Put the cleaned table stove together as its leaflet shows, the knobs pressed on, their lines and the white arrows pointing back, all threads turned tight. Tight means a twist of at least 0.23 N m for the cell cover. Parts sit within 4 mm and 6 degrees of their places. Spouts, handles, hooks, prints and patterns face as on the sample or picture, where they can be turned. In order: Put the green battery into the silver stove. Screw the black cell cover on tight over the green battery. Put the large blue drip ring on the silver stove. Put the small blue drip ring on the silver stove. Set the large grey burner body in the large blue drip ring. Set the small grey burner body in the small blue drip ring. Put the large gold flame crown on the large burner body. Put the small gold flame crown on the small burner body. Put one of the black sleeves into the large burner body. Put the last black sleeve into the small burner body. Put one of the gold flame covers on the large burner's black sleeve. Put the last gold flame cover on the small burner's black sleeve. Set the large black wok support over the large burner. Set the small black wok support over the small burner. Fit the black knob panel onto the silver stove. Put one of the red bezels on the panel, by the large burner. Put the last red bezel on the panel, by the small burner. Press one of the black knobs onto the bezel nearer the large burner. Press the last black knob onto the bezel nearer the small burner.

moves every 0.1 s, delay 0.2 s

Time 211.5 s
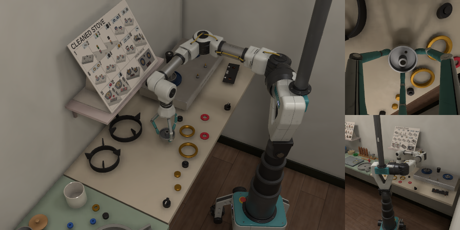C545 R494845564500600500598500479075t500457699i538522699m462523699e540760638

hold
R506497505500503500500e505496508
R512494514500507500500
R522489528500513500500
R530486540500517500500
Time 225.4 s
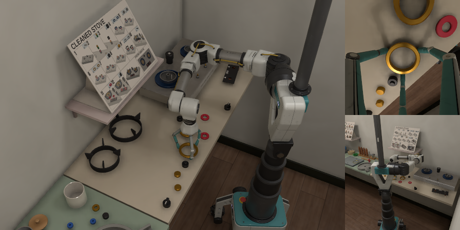C545 R520854545500600500594500467089t500451699i544526699m455527699e537770631

R500474504
R499471507
R499474508
R500482507
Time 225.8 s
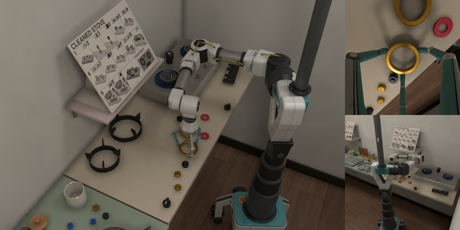C545 R520850546500600500594500467089t500451699i544526699m455527699e537768632

R500490504
hold
hold
hold
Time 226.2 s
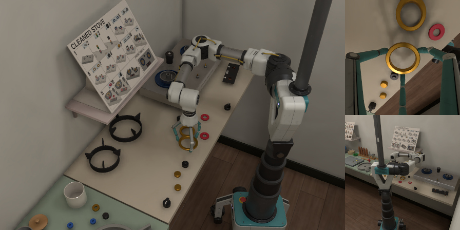C545 R520844549500600500594501467089t500451699i544526699m455527699e538765635

R504496507
R507494516e511494519
R513491531
R517488544
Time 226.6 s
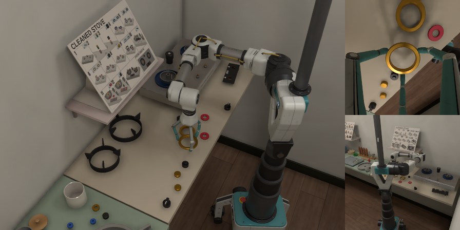C545 R520843550500600500594500467089t500451699i544526699m455527699e539765635

R519486555500500499500
R518485561
R516484564
R513484565
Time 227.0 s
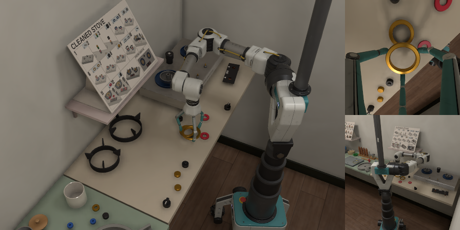C545 R525840565500600500594500467089t500451699i544526699m455527699e547762647

R510484566e559493546
R507484566e561494543
R502484566e559493536
R499484566
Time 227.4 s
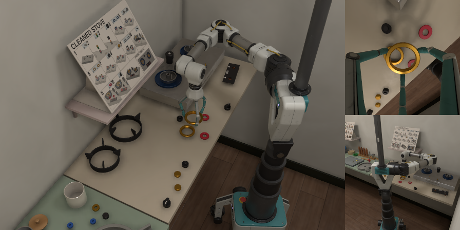C545 R528835586500600500594500467089t500451699i544526699m455527699e564761664

R494484566
R490484565
R485484564
R481483564
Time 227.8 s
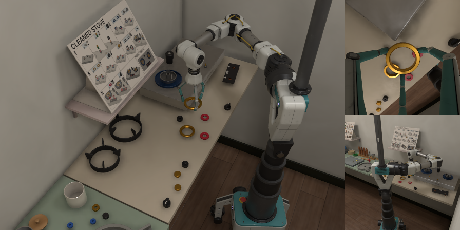C545 R527830608500600500594500467089t500451699i544526699m455527699e582759675

R477483562
R474483561
R470484559
R467484558
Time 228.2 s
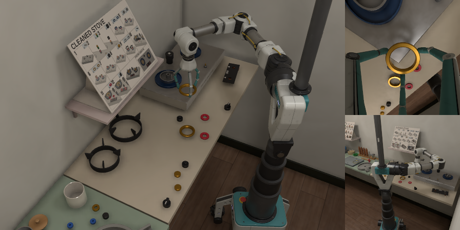C545 R520825629501600500594499467089t500451699i544526699m455527699e593759679

R465484555
R462485553e484494495
R460489550e478493493
R460495546
